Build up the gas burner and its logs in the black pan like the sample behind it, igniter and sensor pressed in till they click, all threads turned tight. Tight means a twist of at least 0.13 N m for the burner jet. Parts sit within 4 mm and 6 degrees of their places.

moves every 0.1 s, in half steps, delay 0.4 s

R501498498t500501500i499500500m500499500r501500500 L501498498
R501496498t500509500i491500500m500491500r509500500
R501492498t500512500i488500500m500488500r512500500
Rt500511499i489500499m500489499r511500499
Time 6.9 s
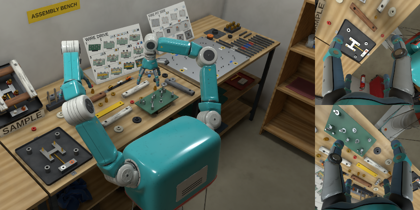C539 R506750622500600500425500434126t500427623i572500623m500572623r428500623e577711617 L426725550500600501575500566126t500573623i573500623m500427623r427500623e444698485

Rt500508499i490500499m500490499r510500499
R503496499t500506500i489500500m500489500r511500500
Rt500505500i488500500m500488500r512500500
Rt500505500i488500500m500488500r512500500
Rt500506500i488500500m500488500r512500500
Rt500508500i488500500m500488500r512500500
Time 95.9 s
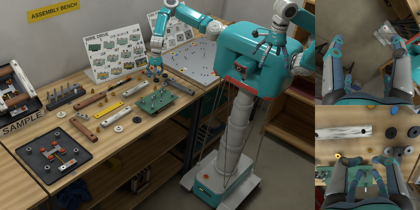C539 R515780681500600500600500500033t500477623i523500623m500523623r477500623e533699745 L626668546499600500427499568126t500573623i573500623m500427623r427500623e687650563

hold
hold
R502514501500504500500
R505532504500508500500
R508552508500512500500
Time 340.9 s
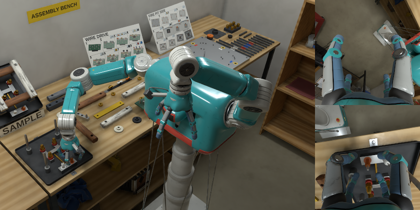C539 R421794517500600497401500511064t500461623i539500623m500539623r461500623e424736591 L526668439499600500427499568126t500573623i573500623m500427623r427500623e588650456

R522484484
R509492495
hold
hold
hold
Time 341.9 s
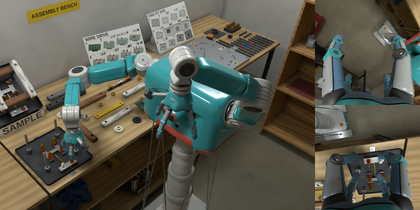C539 R428779510500600497401500510064t500461623i539500623m500539623r461500623e424730584 L526668439499600500427499568126t500573623i573500623m500427623r427500623e588650456

B468499504
B463499504
B459499504
B453499503
B448499503
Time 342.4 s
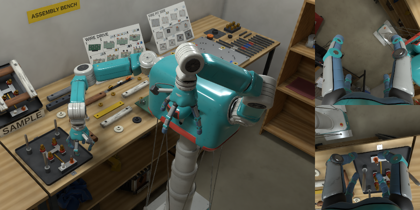C539 R434779518500600497401500511064t500461623i539500623m500539623r461500623e430730592 L532668446499600500427500568126t500573623i573500623m500427623r427500623e594650463

B445499503
B442499502
B438498502
B434498501
B432499498
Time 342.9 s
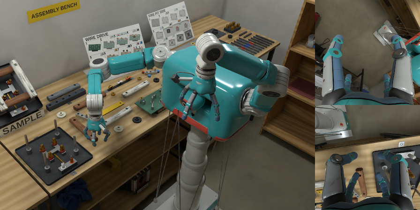C539 R451779535500600497401500511064t500461623i539500623m500539623r461500623e447730609 L549668463499600500427500568126t500573623i573500623m500427623r427500623e611650481

B430499497
B429500497
B429500496
B428500497
B429500497
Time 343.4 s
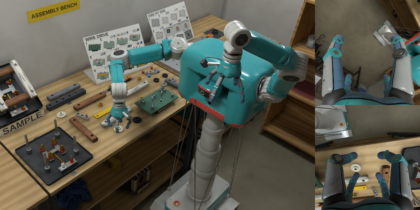C539 R475779560500600497401500510064t500461623i539500623m500539623r461500623e471730634 L573668489499600500426499568126t500573623i573500623m500427623r427500623e635650507

B429500497
B429500498
B431500498
B435500498
B437500498
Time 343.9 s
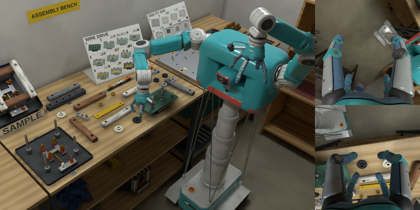C539 R502779590500600497401500511064t500461623i539500623m500539623r461500623e498730664 L600668519499600500427500568126t500573623i573500623m500427623r427500623e662650536

B440500498
B443500499
B447500499
B450500499
B456500499
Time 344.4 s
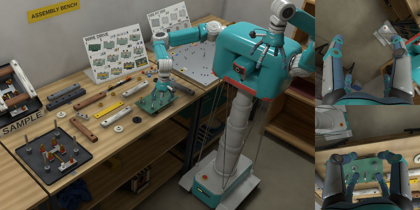C539 R528779618500600497401500511064t500461623i539500623m500539623r461500623e523730692 L625668546499600500427500568126t500573623i573500623m500427623r427500623e687650563

B461500499
B466500499
B472500499
B477500499
B483500499
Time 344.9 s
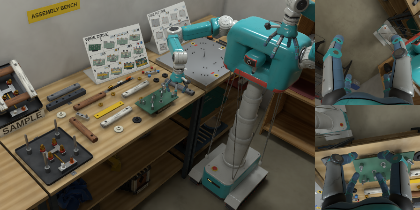C539 R547779639500600497401500511064t500461623i539500623m500539623r461500623e543730713 L645668567499600500427500569126t500573623i573500623m500427623r427500623e706650584

B489500499
hold
hold
hold
hold
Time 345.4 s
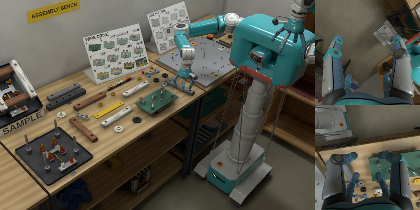C539 R557779650500600497401500511064t500461623i539500623m500539623r461500623e553730724 L655668578499600500427499569126t500573623i573500623m500427623r427500623e716650595

hold
hold
hold
R502500521498496499500
R505504548499490497500
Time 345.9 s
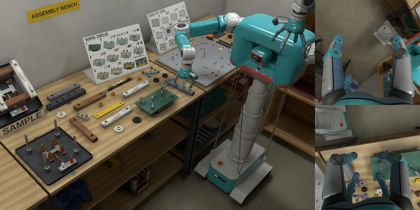C539 R558779651500600497401500512064t500461623i539500623m500539623r461500623e554730725 L655668578499600500427499569126t500573623i573500623m500427623r427500623e717650595

R507508579498486495500
R508512602496482494500
R507512608495478491500
R508510602497480492500
R508508580498484495500
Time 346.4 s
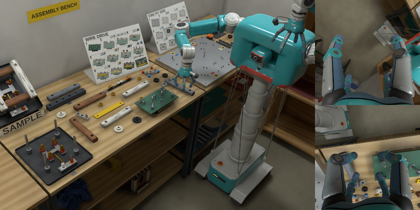C539 R558780656501600497400501508064t500461623i539500623m500539623r461500623e553730730 L655668578499600500427499569126t500573623i573500623m500427623r427500623e717650595

R505506553497490497500
R501502527
hold
hold
R502516501
